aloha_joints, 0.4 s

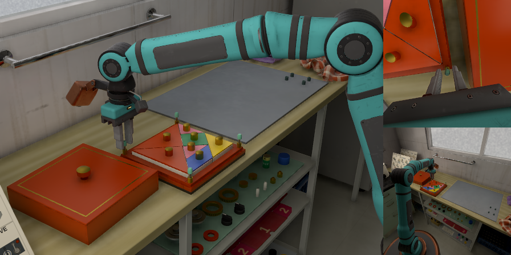R joints -20 17 88 0 75 19, 780 257 867, 0 0 -100, -2 100 0, 26. Base. Camera -25 1103 1507, 51 -73 -46, -82 -57 1
[-0.344, 0.301, 1.534, 0.000, 1.306, 0.327, 0.24, 0.000, 0.000, 0.000]

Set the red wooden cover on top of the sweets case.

[-0.354, 0.294, 1.478, 0.000, 1.368, 0.337, 0.24, 0.000, 0.000, 0.000]
